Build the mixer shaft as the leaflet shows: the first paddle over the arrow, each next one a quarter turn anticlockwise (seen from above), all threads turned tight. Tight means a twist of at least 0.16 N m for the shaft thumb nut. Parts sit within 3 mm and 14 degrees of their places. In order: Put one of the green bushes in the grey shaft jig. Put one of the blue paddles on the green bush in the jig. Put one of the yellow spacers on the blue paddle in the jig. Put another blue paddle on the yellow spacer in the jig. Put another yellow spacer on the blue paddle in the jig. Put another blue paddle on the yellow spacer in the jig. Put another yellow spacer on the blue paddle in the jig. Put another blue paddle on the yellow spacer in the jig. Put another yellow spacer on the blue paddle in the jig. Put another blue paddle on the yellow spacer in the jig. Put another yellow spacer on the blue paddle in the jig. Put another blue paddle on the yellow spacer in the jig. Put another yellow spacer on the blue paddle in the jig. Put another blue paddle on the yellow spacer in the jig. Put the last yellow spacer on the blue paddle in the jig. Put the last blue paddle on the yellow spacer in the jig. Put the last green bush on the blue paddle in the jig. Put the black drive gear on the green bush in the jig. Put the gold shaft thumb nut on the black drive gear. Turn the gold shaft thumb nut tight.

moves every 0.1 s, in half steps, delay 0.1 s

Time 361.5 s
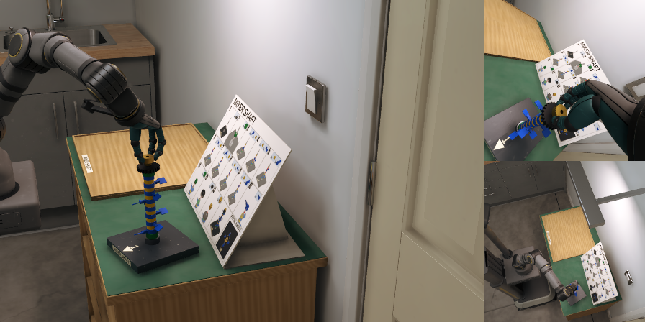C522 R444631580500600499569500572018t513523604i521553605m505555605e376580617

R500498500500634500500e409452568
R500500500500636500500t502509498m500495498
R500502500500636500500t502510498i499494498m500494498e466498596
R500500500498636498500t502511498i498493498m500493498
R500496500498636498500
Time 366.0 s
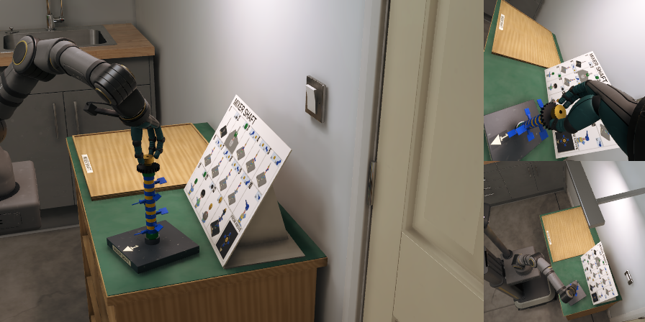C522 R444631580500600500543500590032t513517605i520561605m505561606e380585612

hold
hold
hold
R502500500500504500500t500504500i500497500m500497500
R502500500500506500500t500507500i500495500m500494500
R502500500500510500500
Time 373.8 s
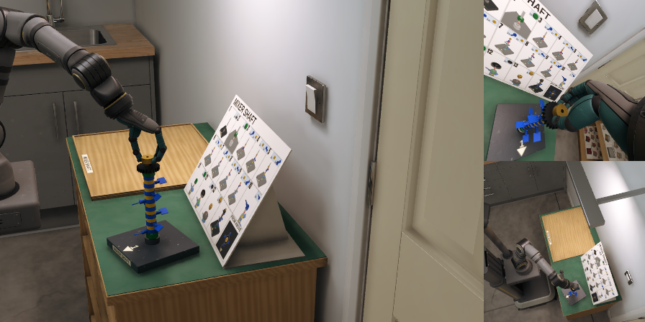C522 R444632580499600501598502478018t512524604i520554606m505555605e359571629

R500496500496636499500
R500496500496636499500e595628635
R500498500496636499500
R500498500496636501500
R500498500498638502500t500509497m500494497
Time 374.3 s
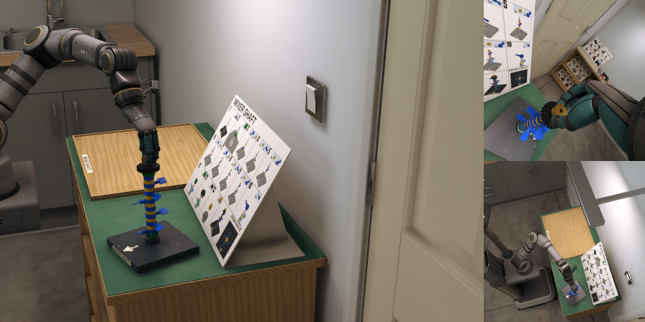C522 R444631580500600501541501409018t514523605i521554606m505554606e372588655

R500500500498638502500t499507498i498494498m500495498
R500500500498636500500t499508498m500494498
R498500500498620500500t500510497i498493498m500493497
R496498501498600500500t501511497i499493498
R496498501500566500500
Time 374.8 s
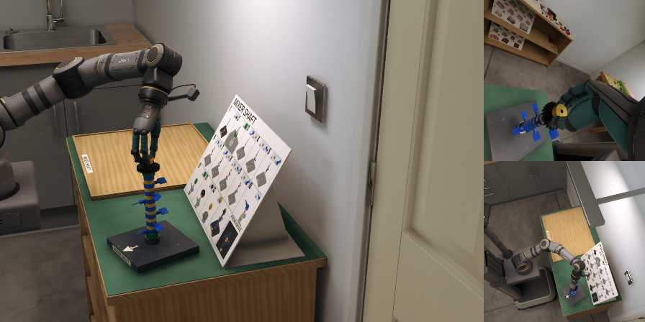C522 R444632580500600500453500412019t512523604i520554605m505555606e391606648

Rt501507498i499495498m500495498
Rt501509498m500494498
Rt501510498i499494499
Rt501512497i499494498
hold
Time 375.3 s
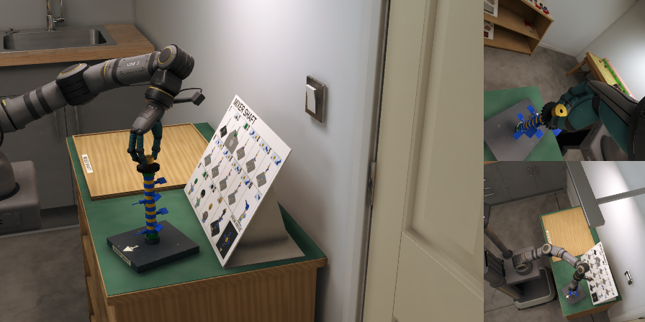C522 R444632580500600500435500424019t513523605i521554605m505554606e395608640

R500498502500490500500t500506499i499497499m500497499e498506512
R500498502500476500500t500499500i499500500m500499500
R500500502500446500500i500501500m500501500
R500500502502412500500t500498500i500502500m500502500
R500500502500382500500t500498500i500502500m500503500e431458595
R500498502500366500500t500497500i500502500m500503500
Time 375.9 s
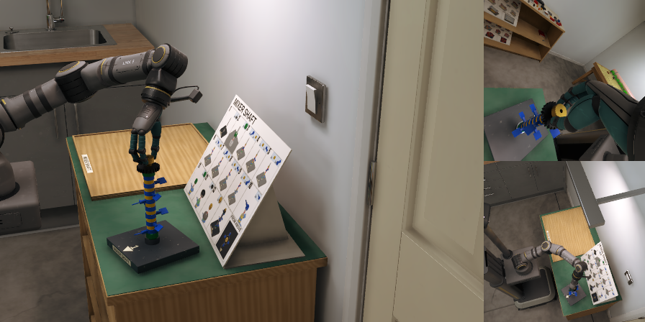C522 R444632580500600500454500411022t513521605i520556606m505556606e392607647

R500500500498360500500t500497500i500505500m500506499
R498500500498360500500i500504500m500504499
R498502498498362500500e397378471
R498504500498362500500t499499500
R498504498500362500500
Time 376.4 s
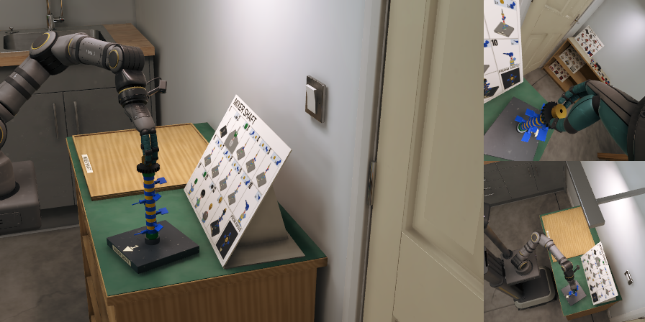C522 R444631580500600501544501410031t513518605i520561606m506562605e374590656

R500506500500362500500m500499500
R500500498500362500500e442432346
R502494500498360498500
R502488500499360496500e535506414
R502490500501360496500e572530434
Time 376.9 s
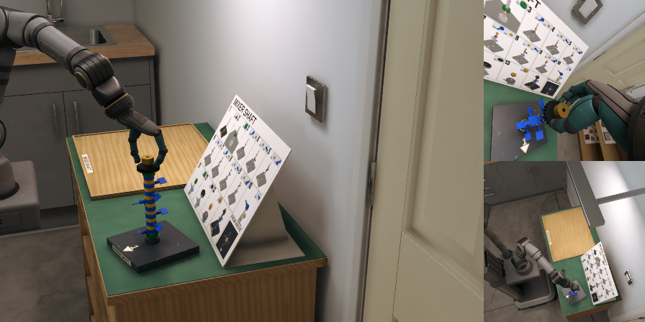C522 R444633580498600500599502484031t512517605i520561606m506561605e359571630

R502496500503360496500e596548437
R502500498504358499500
R500504498504368501500
R498504498504386501500
R496504497504416501500
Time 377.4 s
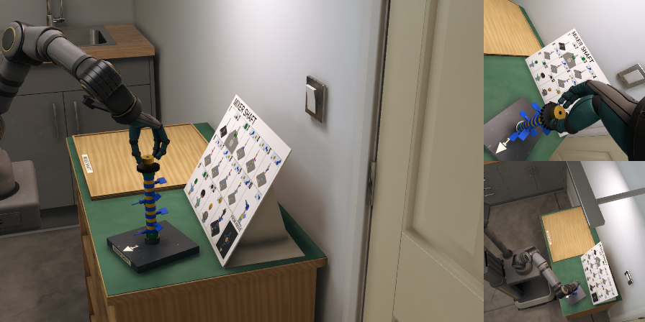C522 R444631580500600499569501572031t512517605i520561606m506561605e375579616

R496502499502450500500
hold
hold
hold
hold
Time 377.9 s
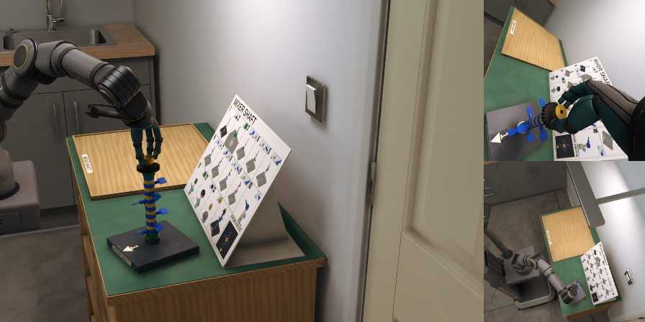C522 R444631580500600500538500593031t512517605i520561606m506561605e381586609

R502500500500504500500t500506500i500494500m500495500
R502500500500506500500
R502500500500508500500i500494500m500495500
R500500500500510500500t500505500i500494500m500495500
Rt500500499i500494500m500495500
R500500500500510500500t500503499i499498499m500499499
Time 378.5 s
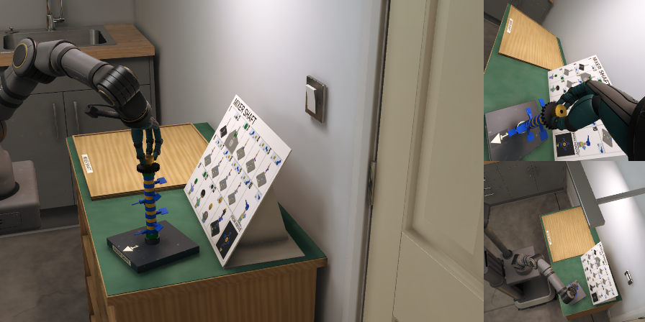C522 R444632580500600500541500591021t512522605i521555606m506556605e381586610

R500500500500520500500t501508498i499497499m500498499
R500500500500538500500t502513497i499496498m500497498
R500498500500570500500i499495498m500496498e459458545
R500498502500600500500t502512497i499493498m499495498
R500498502500622500500
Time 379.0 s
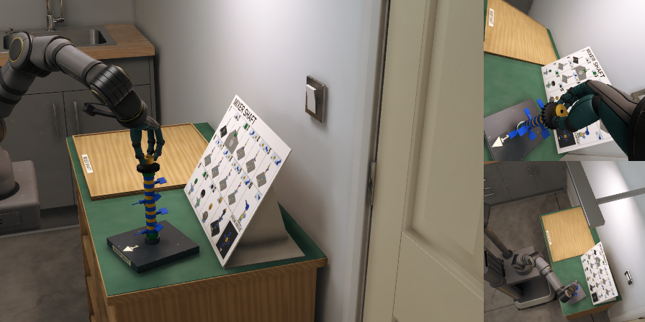C522 R444632580500600500558500581019t512523604i521554605m506555605e377582613

R500498502500632500500
R500498500500636500500e404452559
R500500500500636500500
R500502500500636500500e452488576
R500500500498636500500
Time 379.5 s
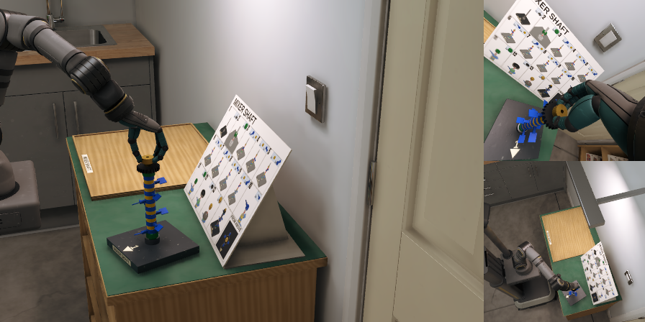C522 R444632580499600500600501507018t511524604i521554606m505555605e360571626

R500498500498636498500e545558646
R500496500496636499500t504510498i498492498
R500496500496636499500
R502496502496636499500
R502498500496636499500
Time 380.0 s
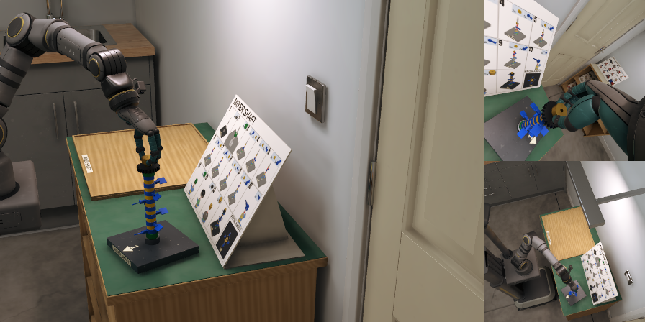C522 R444632580499600502564502423018t513524604i521555606m505555605e368582651

R502498500496636499500
R500498500498638502500
R500498500498634500500
R500500500498620500500
R498500500498600500500
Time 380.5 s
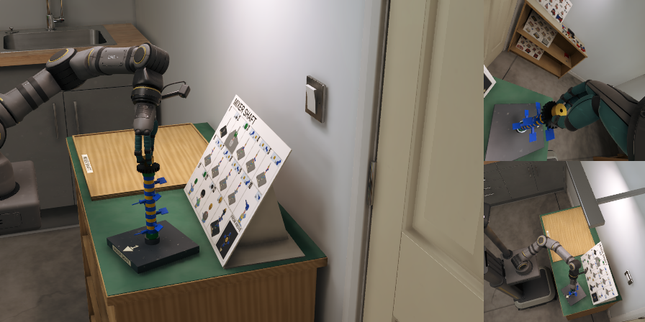C522 R444632580500600500476500403018t513524605i521555606m505555605e387603652

R498498500500566500500
R498498500
hold
hold
Rt501510497i498491497m501496499
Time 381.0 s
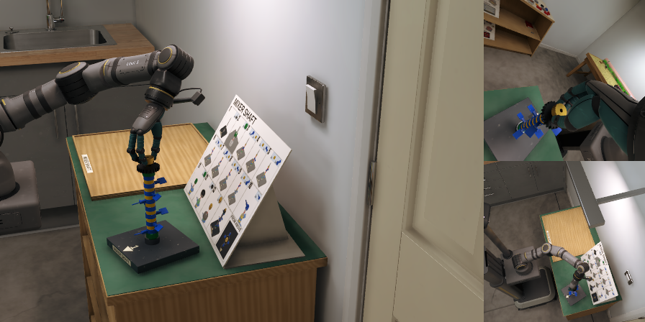C522 R444632580500600500436500424018t513524605i521555606m505554605e394607641

hold
R500498500500492500500t500505499i499496499m500498500e501506508
R500498500500476500500t500501500i500501500m499500500
R500498500500448500500t500499500m499501500
R500498502500414500500t500499500i500502500m500502500
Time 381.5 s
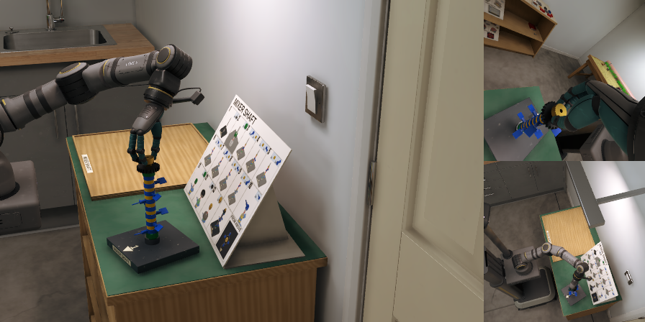C522 R444632580500600500441500420020t513523605i521556606m505554605e394608642

R500500500500388500500t500498500i500502500m500503500
R500500500500372500500t500497500i500503500m500503500e418438577
R500500500500366502500t500495500i500505500m500506500
R498500500498366500500t500496500m501504500
R498500500498366500500i499502500m501502500
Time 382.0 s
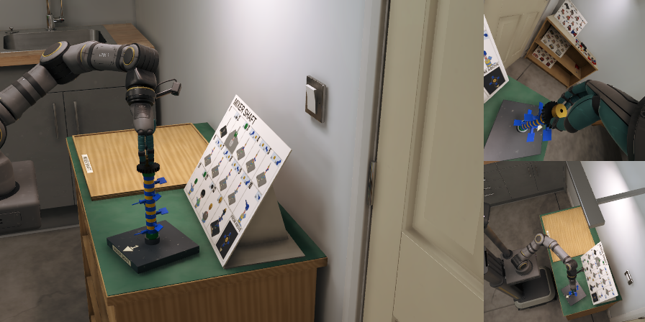C522 R444631580500600501515501401029t513519605i521561606m504560605e382598656

R498502498498366500500
R500504498498364500500
R500504498500364500500e411400349
R500500498500374498500
R502494498499390496500
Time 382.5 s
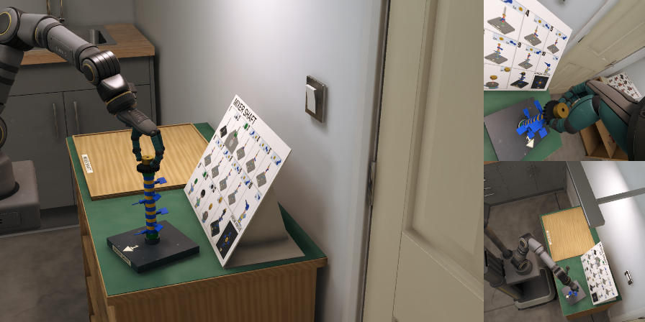C522 R444633580498600501589502454031t513517605i520562606m505561605e361574641

R502490500499418496500
R502492500499450496500
hold
hold
hold
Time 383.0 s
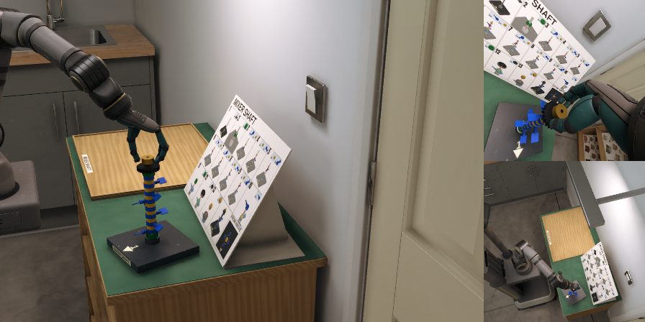C522 R444632580500600500600500497031t513517605i520562606m505561605e358570626

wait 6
R500502500500504502500t500506500i500493500m500495500
R502500500500506502500
R502500500500508502500t500506500i500492499m500495500
R502500500500508500500t500505500i500492499m500495500
R500500500500508500500t500500499i500498500m500494500
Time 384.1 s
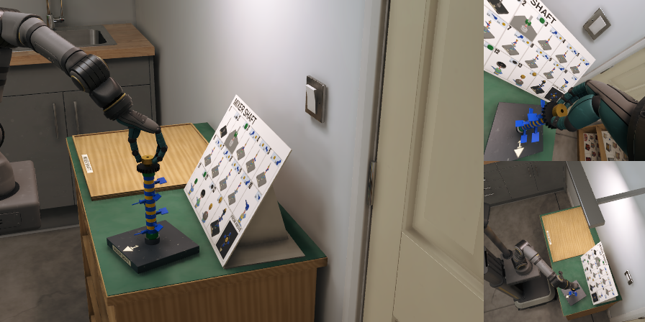C522 R444632580500600500600500495022t513522605i520556606m505557606e358570626

R500500500500510500500t500504499i500497499m500498499
R500500500500520500500t501508497i499495498m500497498
R500500500500538500500t501509498
R500502500500568502500t501509498e507510562
R500502498500598500500i499495499m500496499
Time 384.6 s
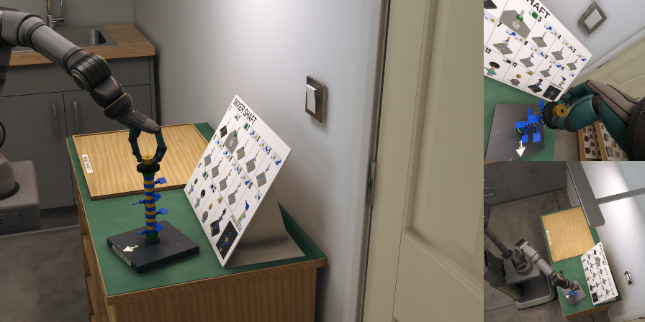C522 R444632580500600500599500484019t513523604i520554605m506556605e357570628

R500498498498618500500
R500496498496628499500t501507499
R500496500496630499500
R500498500498632500500e604632590
R500498500498632500500t500505499i499495499
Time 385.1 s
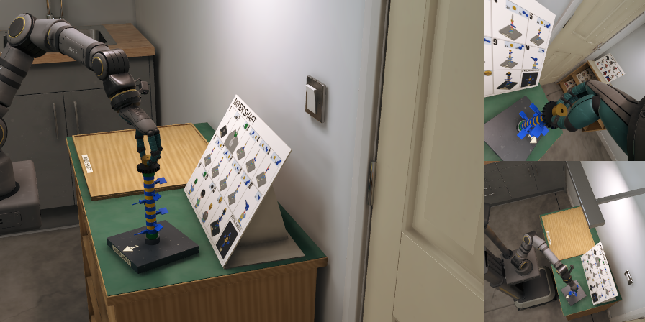C522 R444632580499600501560501420019t513524605i521554606m506556606e368582651

R498500498498632500500
R498500498498632500500
R498500500498630500500
R498500500498616500500t501506498
R496500499500596500500
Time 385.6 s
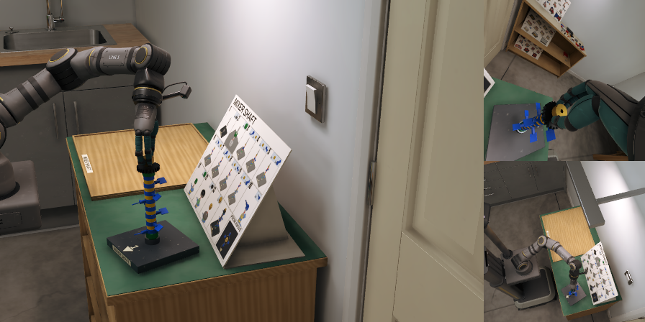C522 R444632580500600500474500403019t512523605i521554606m506556606e387603652

R496500501500562500500t503506499i499497499m499496498
Ri499497499m499495498
Rt504508499
R497500504502504500500t505509498i499496499
Rm500497499
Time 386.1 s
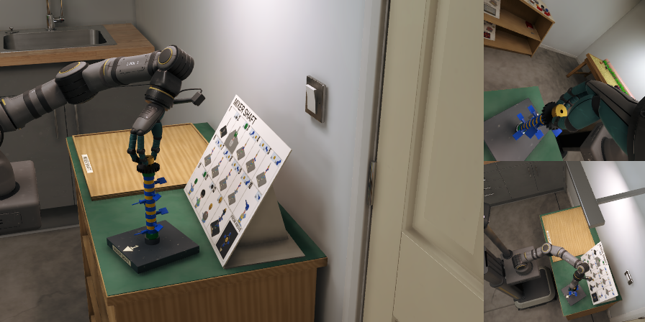C522 R444632580500600499436499423019t512523605i521554606m505555605e394607641

Ri498494498
hold
R500500500500492500500t501504499i499496499m500499499
R500500500500476500500t500499500i501500500m499500500e492500525
R500500500500450500500i501501500m500501500
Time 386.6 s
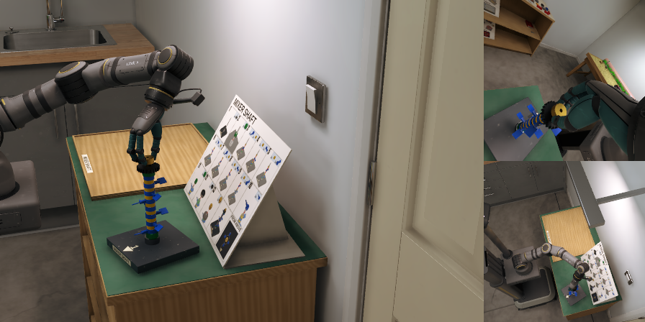C522 R444632580500600500437500422019t513523605i520555606m505554605e394607641

R502500500500418500500t500499500i500502500m500502500
R502500500500392500500t500498500i500502500m500503500
R500498500500378500500t500497500i500503500m500503500e420442577
R498500500500374500500t500495500i500506500m500506500
R498500500498372500500t500497500i499504499m501505500
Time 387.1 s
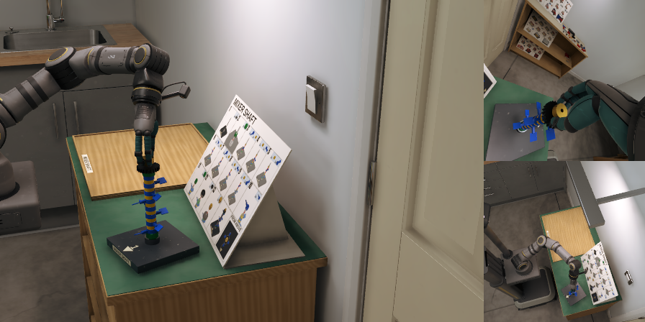C522 R444632580500600501494501400025t513520605i521559606m505558605e385601654

R498500498498372500500m501502500
R500500498498372500500
R500502498498372500500
R500504498500372500500i500499500
R500502498500380500500e428424358
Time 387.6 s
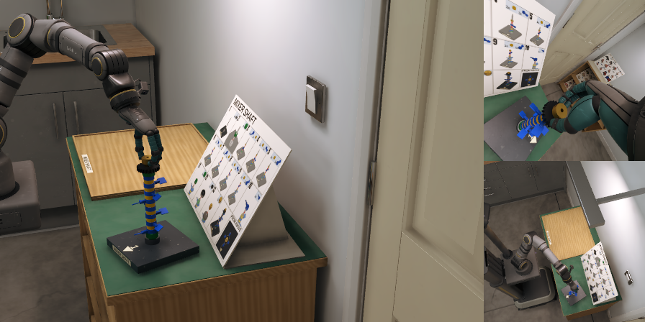C522 R444632580499600501574501432031t513518605i520562605m506561605e366580649

R502496498500396498500
R502492500499422496500
R502492500499454496500
hold
R502498500500492500500
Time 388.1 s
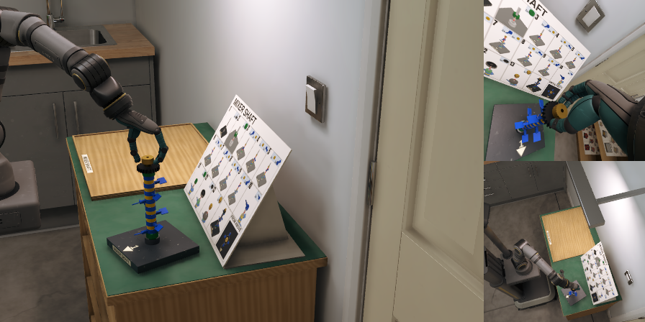C522 R444632580500600500599500485030t513518605i520561605m506561605e356570627

hold
hold
R500500500
Rt500503500i500498500m500498500
R500500500500504500500t500505500i500496500m500496500
R502500500500506500500t500505500i500496500m500496500
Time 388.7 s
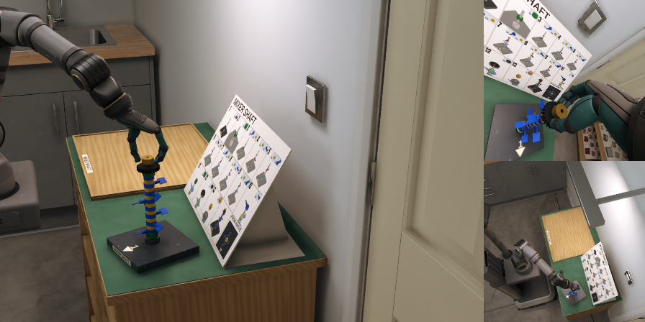C522 R444632580500600500599500487028t513519605i520560605m506560605e357570627

R502500500500506500500t500505500i500496500m500496500
R502500500500506500500t500505500i500496500m500496500
R502500500500506500500t500499500i500496500m500495500
R502500500500508500500i500498500m500501500
R502500500500514500500t501510497i499497499m499497498
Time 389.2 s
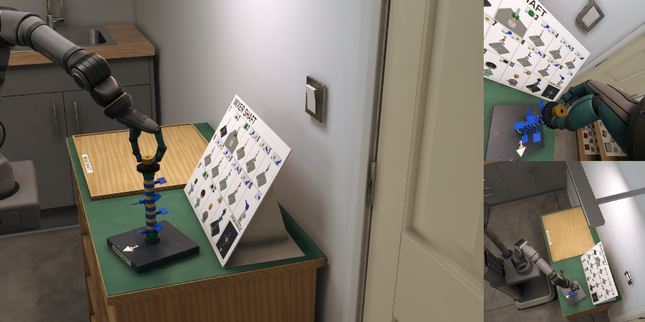C522 R444632580500600500598500483021t513521605i520555605m506555606e356570627

R500500502500520500500t502520494i499494498m499493497
R500500500500532500500t503526491i498491497m499489496
R502500500500540500500t501517495i499494498m500493498
R502500500500546500500t502515495m500492497
R502500500500548502500t503517495i499493498m500491497e525522564
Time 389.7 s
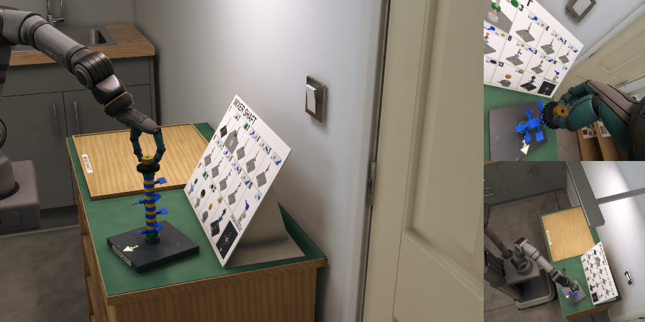C522 R444632580500600500594500465017t511525604i520554605m505556605e356570631

R502500500500548500500t505520493i499492498m499489496
R502498500500548500500t506522492i498492497m499488495
R502500498500550500500t507522492
R500500498500550500500t508522492
R500500498498550500500t510522492i499493498
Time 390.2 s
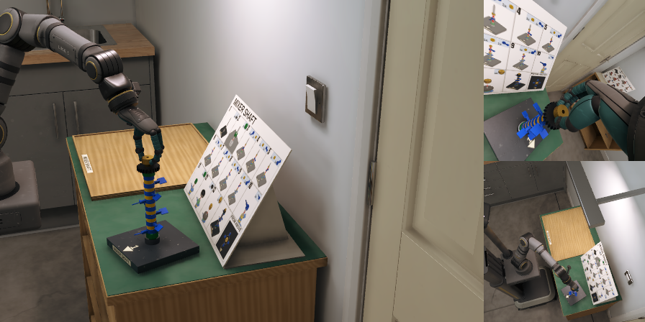C522 R444632581500600500577500436016t508525604i520552604m506556605e361575643

R500498498498550500500
R500500498500550502500
R499500496500550502500t511521492m498486494
R499500496500550500500
R497500495500548500500t512522492
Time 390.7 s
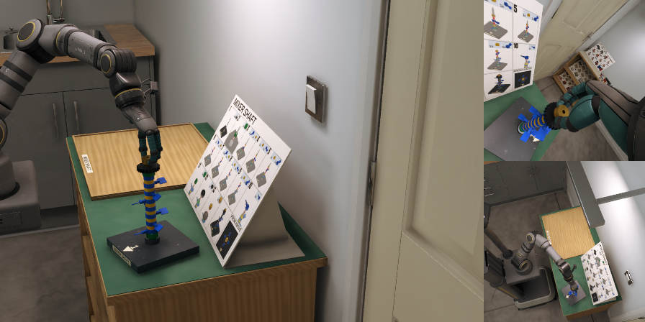C522 R445632581500600500552500414016t508526604i520551604m506557605e369584653

R497500495500536500500
Rt513521492i498494498
hold
hold
Rt514521492
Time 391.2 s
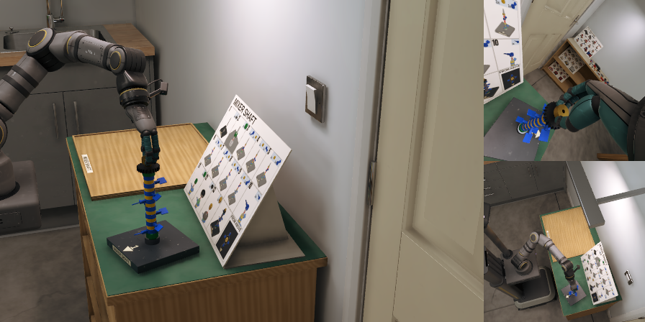C522 R445632581500600500535499406015t508526604i521551604m505557605e374590656

hold
R497500495502498500500t508511497i498497499m500493498
R497500495502492500500t499500500i500499500m500499500
R495498495502486502500t500499500i500501500m500501500
R495500495500478502500t500499500i500502500m500502500e485484494
R496500497500470502500t501499500i500503500m500502500
R496500497500460500500t500498500i500503500m500503500
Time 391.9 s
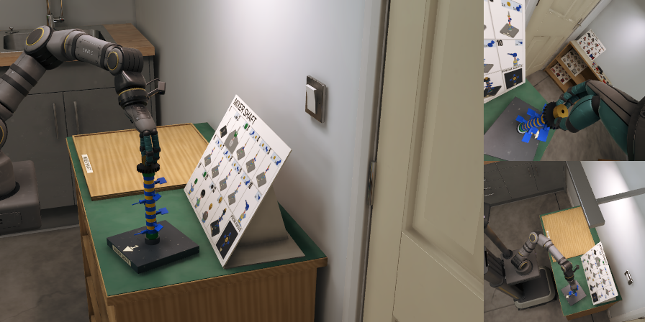C522 R445632580500600500541500409020t507524604i522553605m505559605e373588655

R498500498500446500500t502493500i499506500m500504500
R498500498500430500500t503494500i499507500m500502500
R500500500500418500500t504496500i498506500m501500500
R502500500502410500500i499502501m500499500
R502500500502414500500m500499500
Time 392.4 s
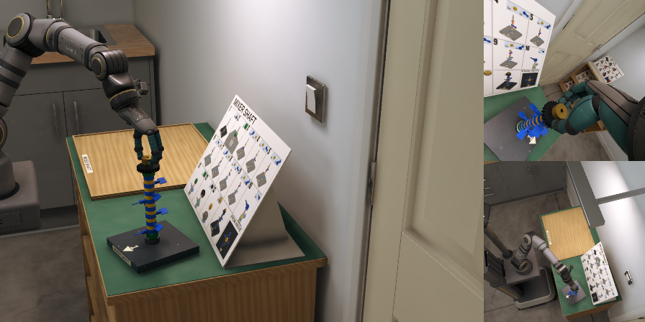C522 R444632580500600500572500431031t510518604i521561605m505562605e364578647

R500498498500424500500i500499500
R500496500500442498500
Rt501500501
hold
hold
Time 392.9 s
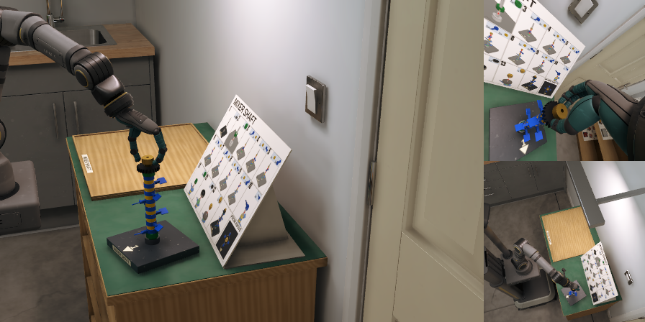C522 R444632580500600500596500473031t512517604i520561605m505561605e356570629

hold
hold
R502500500500502500500t500506500i500496500m500495500
R502500500500506500500
Rt500506500i500496500m500495500
R502500500500506500500t500506500i500496500m500495500
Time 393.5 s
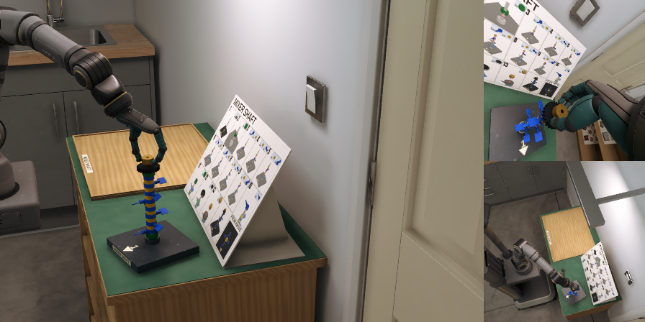C522 R444632580500600500596500474024t513521605i520558605m505558605e355570628

R502500500500506500500t500500499i500496500m500500499
R502500500500506500500i500495500m500500499
R502500500500514500500t501508498i499499500m500496499e507504519
R500500500500522500500t502517496i499496499m500492498
R502500502500534502500t502517496i499496498
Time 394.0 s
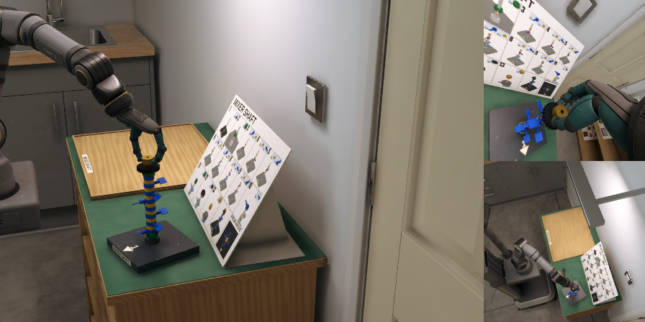C522 R444632580500600500595500469021t512522604i520555606m505556605e356570630

R502500502500542500500t502518495i499494498m500492497
R504500503498546500500t503519494i499492497m500491496
R504500501498550500500t505522493m499489496
R502500500498550500500t507524491i499491497m499488495
R502500498500550500500t507525491m499487495
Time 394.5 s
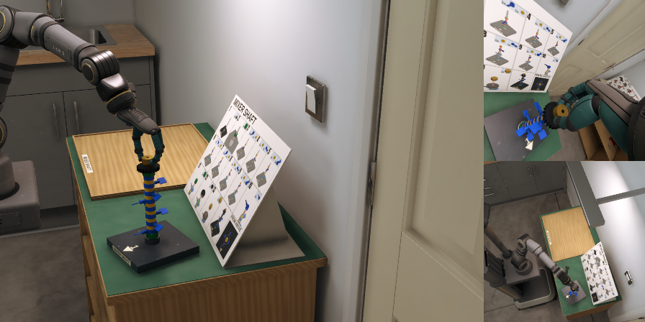C522 R444632581500600500583500444018t510524604i520554605m506556605e360573640

R500500498500550500500
R500500498500550500500t507523491i498493498m499486494
R501500496500552500500
R499500496500550500500
R499500496500536500500
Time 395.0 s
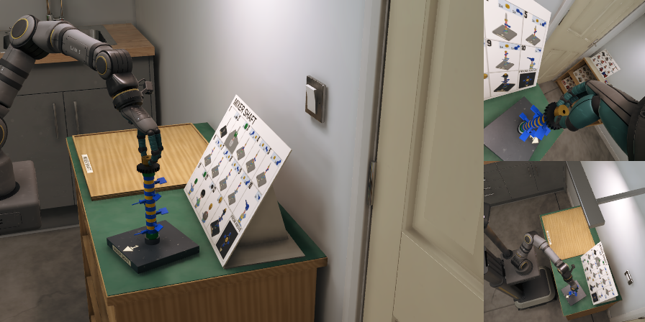C522 R445632581500600500560500420015t509526604i520551604m506557606e367582651

Rt511523491i499495498m498484493
R497500495500510502500
Rt513523491
hold
Rt514523491m499483493
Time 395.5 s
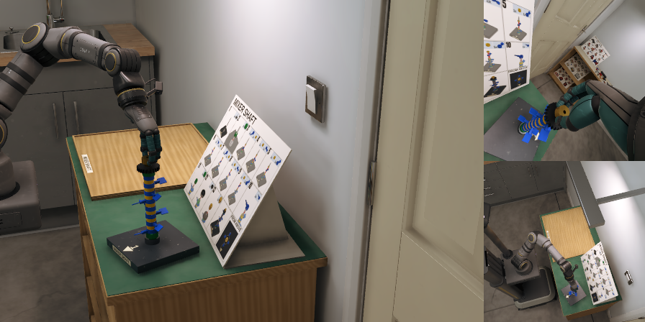C522 R445632581500600500546500411015t507526604i520550604m505558606e371587654

R495498493500498500500t507512497i499498499m499491497
R493498493500496500500t499500500i499500500m500499500
R493498493500492500500t499499500i500501500m500501500
R493500493500490500500t500499500i500501500m500502500
R495500495502490502500t500499500i500502500m500502500
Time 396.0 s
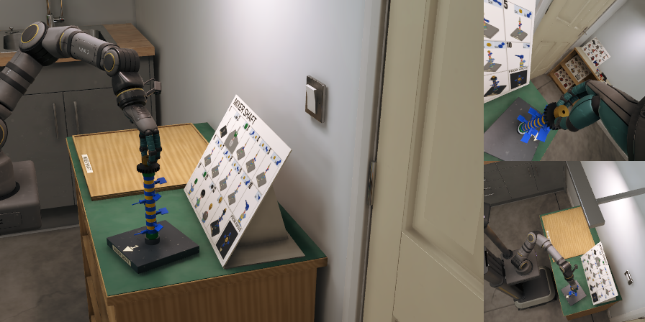C522 R445632581500600499549499413019t507524604i520552604m506559606e371586654

R496500497502490502500t500498500i500502500m500503500
R496488497t502490499i500510500m500507499
R498466498t504485499i500518500m500512499e495494495
R491442495t504482500i500525499m500515499e491490495
R477424489500498500500t503482500i499520500m500517500e483484493
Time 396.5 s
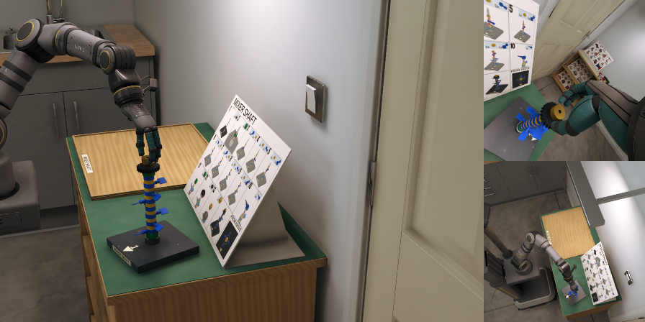C522 R444629580500600500553500415042t510513604i521566605m506569605e369584653

R454418481i499510500m500511500
R432418470t501493500m499504500
R422426466i500499501
R428440469
R447458478
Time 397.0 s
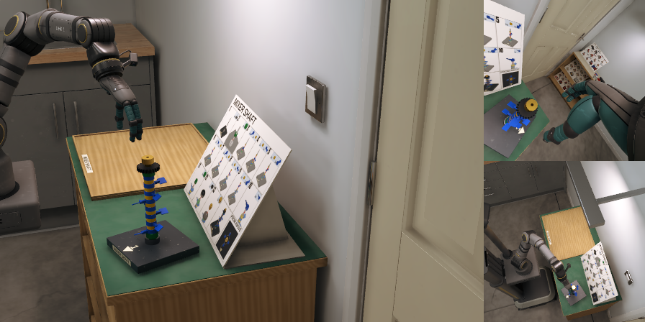C522 R433613576500600500554500416070t512498604i520581605m505581605e363579651

R471478488
hold
R496498497
hold
hold
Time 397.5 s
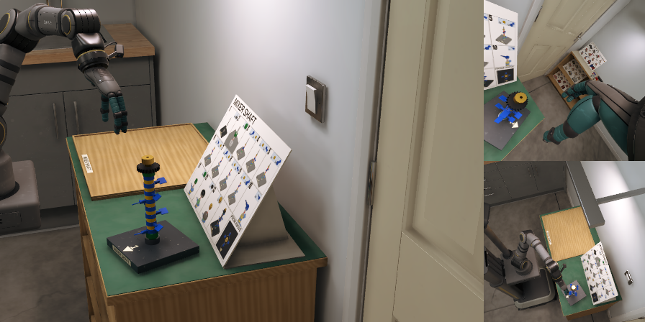C522 R428609574500600500554500416070t512498604i520580606m505581605e359577650

hold
hold
hold
hold
hold
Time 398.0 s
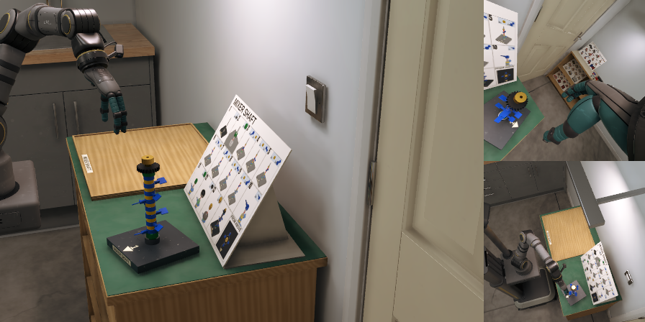C522 R428609574500600500554500416070t512498604i520580606m505581605e359577651

hold
